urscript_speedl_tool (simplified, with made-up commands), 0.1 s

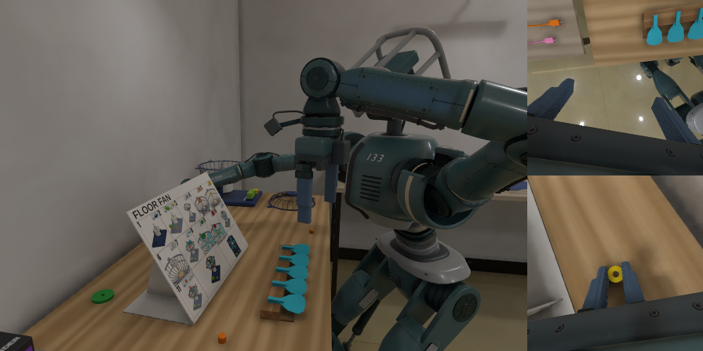R -336 486 1024, -28 83 -49, -88 -1 47, 19. L 95 176 523, 0 100 1, 51 0 86, 110. Base. Camera 507, 0 23 97, 100 0 0

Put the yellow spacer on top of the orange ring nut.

right: speedl(in_tool([-0.034, -0.067, -0.177, 0.30, -0.28, -0.50]), a=5)
right: rq_move(255)
left: speedl(in_tool([0.000, 0.000, 0.000, 0.00, 0.00, 0.00]), a=5)
left: rq_move(0)
set_base([0.000, 0.000, 0.00])
